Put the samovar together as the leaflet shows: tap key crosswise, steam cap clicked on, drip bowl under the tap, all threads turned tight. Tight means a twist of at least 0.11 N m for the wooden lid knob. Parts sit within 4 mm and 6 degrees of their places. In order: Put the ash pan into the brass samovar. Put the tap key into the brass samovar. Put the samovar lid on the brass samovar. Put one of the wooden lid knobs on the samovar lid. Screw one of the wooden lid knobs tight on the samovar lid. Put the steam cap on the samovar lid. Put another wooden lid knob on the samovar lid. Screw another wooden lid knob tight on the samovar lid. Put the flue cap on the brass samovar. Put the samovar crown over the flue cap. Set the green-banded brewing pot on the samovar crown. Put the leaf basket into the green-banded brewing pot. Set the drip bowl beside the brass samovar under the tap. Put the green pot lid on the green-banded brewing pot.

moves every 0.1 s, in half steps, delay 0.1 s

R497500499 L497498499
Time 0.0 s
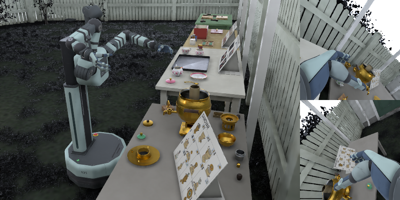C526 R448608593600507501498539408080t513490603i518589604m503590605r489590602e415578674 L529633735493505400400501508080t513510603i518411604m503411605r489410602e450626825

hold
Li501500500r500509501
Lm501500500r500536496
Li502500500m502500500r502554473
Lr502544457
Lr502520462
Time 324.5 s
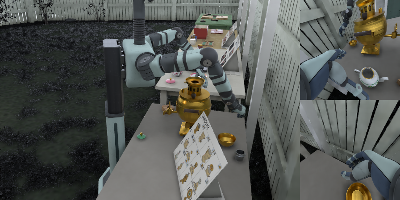C526 R629684593497575566597519483023t513521604i517557605m503557605r490558602e568589546 L584682685463588469446507584080t513528592i518394593m503393594r490393591e545598710

L478560462515524479500
L477560455515524479500
L478558457514522482500
L481550462511518484500
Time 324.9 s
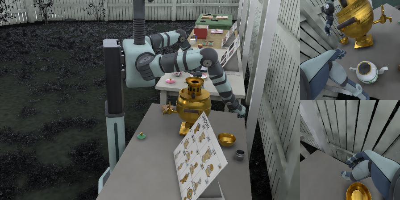C526 R629684592497575566597519483023t513521604i517557605m503557605r490558602e568589546 L580695679473595485463504593080t513528592i518394593m503393594r490393591e551600699

L485538472509514488500
L491518485506508494500
L495504496
hold
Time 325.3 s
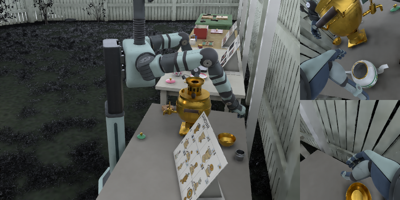C526 R629684592497575567597519483023t513521604i517557605m503557605r490558602e568589546 L578703673480598494473500596080t513528592i518394593m503393594r490393591e554602690

hold
L497510499
L495524496
L492538495499500498500
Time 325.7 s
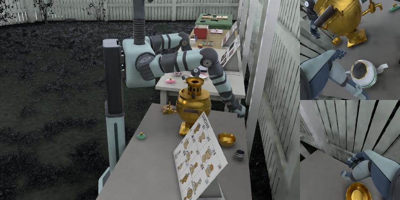C526 R629684592497575566597519483023t513521604i517557605m503557605r490558602e568589546 L577705673480598494473500596080t513528592i518394593m503393594r490393591e554602690

L492546498
L492544498
L492538498500502500500
L493530497
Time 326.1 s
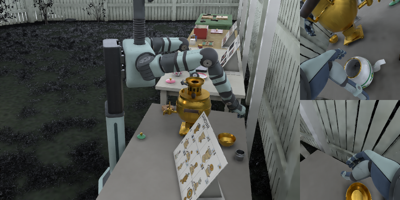C526 R629684592497575566597519483023t513521604i517557605m503557605r490558602e568589546 L576715672480598494474501596080t513528592i518394593m503393594r490393591e554610691

L494522499
L496514500
L496510500
L497506499
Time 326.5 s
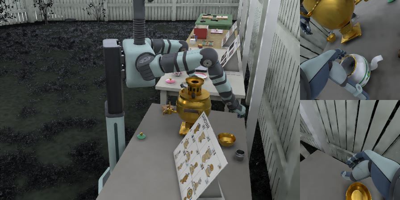C526 R629684592497575566597519483023t513521604i517557605m503557605r490558602e568589546 L576720672480598494474501597080t513528592i518394593m503393594r490393591e554616691

hold
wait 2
Lt500497503i500503503m500504503r500504503
Lt500495504i500504504m500505504r500505504
Li500505504m500505504r500505504
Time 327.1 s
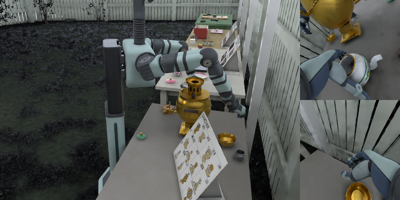C526 R629684592497575566597519483023t513521604i517557605m503557605r490558602e568589546 L576720672480598494474501597080t513527593i518394593m503394595r490394592e554616691

Lt500497502i500507505m500506504r500505504
Lt500498501i500507505m500506504r500506504
Lt500498501i500507504m500506503r500506504
Lt500497501i500508504m500506503r500506503
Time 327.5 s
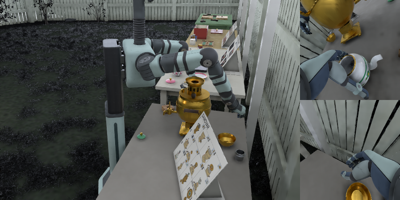C526 R629684592497575566597519483023t513521604i517557605m503557605r490558602e568589546 L576720672480598494474501597080t513522597i518401599m503401600r490401597e554616691

Lt500497502i500508504m500505503r500506503
Lt500496503m500504503r500506503
Lt500496502i500501500m500505502r500505502
Lt500496502m500506501r500505501
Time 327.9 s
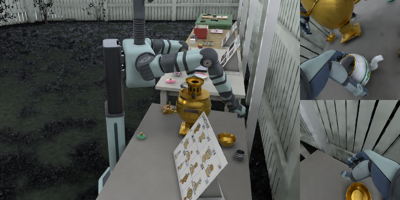C526 R629684592497575567597519483023t513521604i517557605m503557605r490558602e568589546 L576720672480598494474501597080t513519599i518409603m503408604r490408601e554616691

Lt500495502m500506500r500505500
Lt500496502m500505500r500505500
Lt500500499m500501500r500505500
Lt500488503i500508503m500504501r500503500
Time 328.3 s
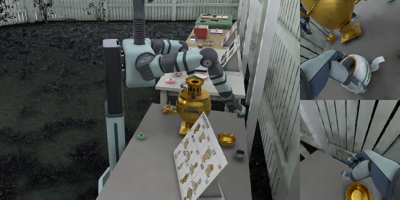C526 R629684592497575567597519483023t513521604i517557605m503557605r490558602e568589546 L576720672480598494474501597080t513515601i518410604m504413605r490415602e554616691

Lt500474504i499516504m500509501
Lt500462504i499521504m500512501
hold
L497498502t500462503
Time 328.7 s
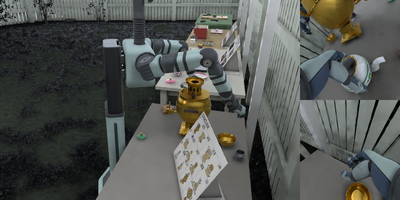C526 R629684592497575567597519483023t513521604i517557605m503557605r490558602e568589546 L576719672480598494474501597080t513514601i518413605m503415605r490417602e554616691

L497492502
L498482501
L500470500r500506501
L499468498
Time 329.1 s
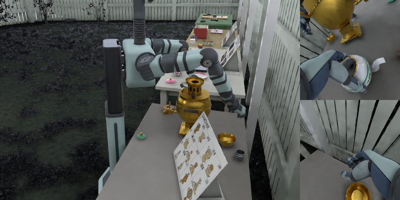C526 R629685593497575566597519483023t513521604i517557605m503557605r490558602e568589546 L576717672480598494474501597080t513513602i518414605m503415606r490417602e554613691

L497474499
L497482499
hold
hold
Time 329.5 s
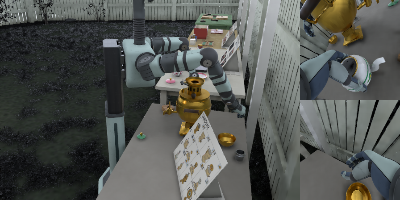C526 R629684592497575566597519483023t513521604i517557605m503557605r490558602e568589546 L576713672481598494474501597080t513513602i518413605m503415606r489418602e554609690

Lt499464502m501512500
hold
hold
L512490493500492500500
L525482484500482500500
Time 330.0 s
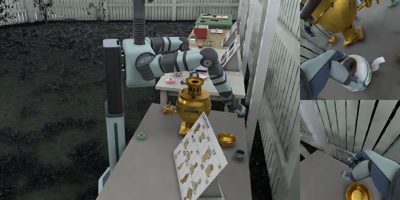C526 R629684592497575566597519483023t513521604i517557605m503557605r490558602e568589546 L576713672480598494474501597080t514512603i518413605m503414606r489418602e554609690

L539474476500474500500t498465502m502513500
L548468470500468500500
L553466467500466500500
L553466467498466501500
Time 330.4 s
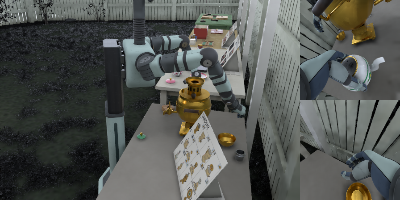C526 R629684592497575566597519483023t513521604i517557605m503557605r490558602e568589546 L584708667481598490457501590080t514512603i518413605m503414606r489418602e554605689

L551466468498464501500
L551464468500464500500t497465502r501506501
L553464467500466500500
L553466467501466502500
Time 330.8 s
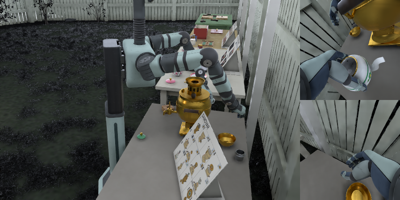C526 R629684592497575566597519483023t513521604i517557605m503557605r490558602e568589546 L597700659484597485433501574080t513512603i518413605m503414606r489417602e554597684

L551466468501466502500
L552464470500464500500
L551464468500466500500
L551466468500466500500
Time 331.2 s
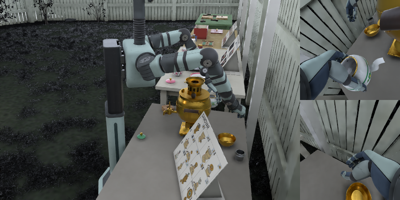C526 R629685592497575567597519483023t513521604i517557605m503557605r490558602e568589546 L607694652486597481418499557080t512512603i518413605m503414606r489417603e554593679

L547464469500466500500
L538460470500466500500
L528452469500466500500
L517444466500468500500
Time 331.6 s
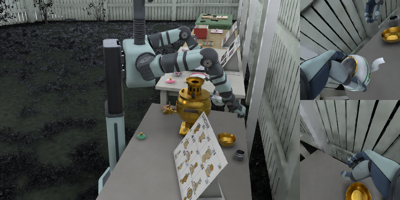C526 R629685592497575567597519483023t513521604i517557605m503557605r490558602e568589546 L618687645491597478406499534080t512512603i518413605m504414606r489417603e553588673

L501430464498474501500e480450479
L486418462498480501500t499466502i497519503r501506501e474440495
L471414464498484501500e465434493
L462414465500484500500e458432481
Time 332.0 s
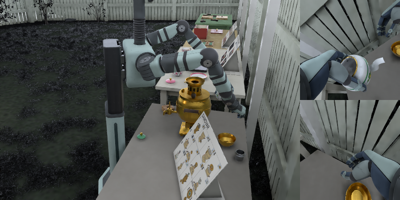C526 R629685592497575567597519483023t513521604i517557605m503557605r490558602e568589546 L619673637495597476401498514080t512512603i518413605m503414606r489417603e548577668

L460414466501484502500e454436479
L460414466499484503500e455442492
L460416466498486501500e455448495
L461416468498486501500
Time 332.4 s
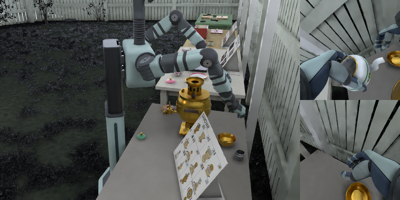C526 R629684592497575567597519483023t513521604i517557605m503557605r490558602e568589546 L611655629497597475400497502080t513512603i518413605m503414606r489417603e538562665

L461416468499484503500
L460414466499484503500e449460487
L460414466500484500500e457468499
L459416469500484500500e465474508
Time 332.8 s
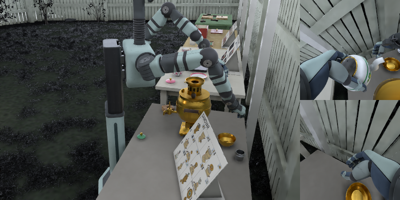C526 R629684592497575567597519483023t513521604i517557605m503557605r490558602e568589546 L602635620499597474401496489080t512512602i518413605m503414606r489417603e523549662

L454422467499484503500e468478506
L445430468499484503500t499467502e469480503
L428460472499488503500e476486510
L414494476498494504500e488492519
